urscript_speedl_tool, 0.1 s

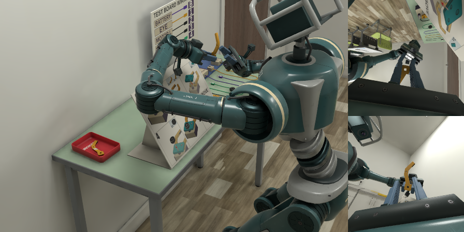R 173 706 1678, -47 -61 -63, -41 -48 78, 34. L 119 707 1647, 75 44 49, -48 -14 87, 21. Base. Camera 999, -2 50 86, 100 3 0

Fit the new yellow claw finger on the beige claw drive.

speedl(in_tool([0.000, 0.000, 0.000, 0.00, 0.00, 0.00]), a=5) # right
rq_move(177) # right
speedl(in_tool([0.000, 0.000, 0.000, 0.00, 0.00, 0.00]), a=5) # left
rq_move(255) # left
set_base([-0.026, -0.082, -0.02])
